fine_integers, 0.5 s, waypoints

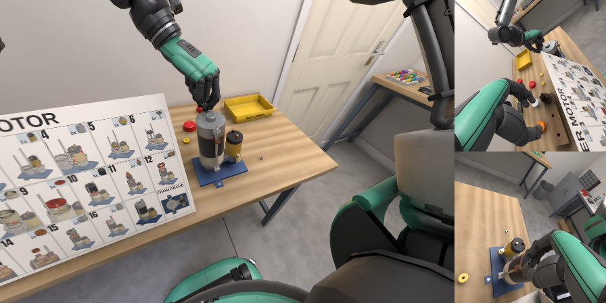R 468 -121 215, 0 0 -100, -63 -78 1, 1, tips 16 39 123, 23 55 125, 6 54 125, -10 43 56, -22 42 51. L 495 213 337, 1 0 -100, -18 98 0, 41, tips 15 -19 124, 24 -75 126, 6 -75 126, -10 -40 66, -21 -39 59. Base. Camera 137 -32 421, 60 -30 -75, -39 -92 6
46832,-12052,21534,29572,-10433,-24,94,1608,3868,12347,2312,5507,12453,595,5417,12459,-1029,4338,5602,-2172,4224,5077,49490,21333,33670,-2879,31182,26,4107,1502,-1895,12423,2369,-7501,12560,624,-7503,12555,-981,-4041,6620,-2097,-3916,5925,0,0,0

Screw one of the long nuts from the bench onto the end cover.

46810,-12163,21730,30838,-6258,-87,411,1592,3639,12356,2330,5604,12453,591,5616,12465,-1042,4359,5575,-2125,4226,5073,49477,21249,33741,-2876,31174,28,4096,1500,-1871,12422,2359,-7526,12557,621,-7531,12550,-987,-4060,6626,-2151,-3949,5887,-10,-10,-2
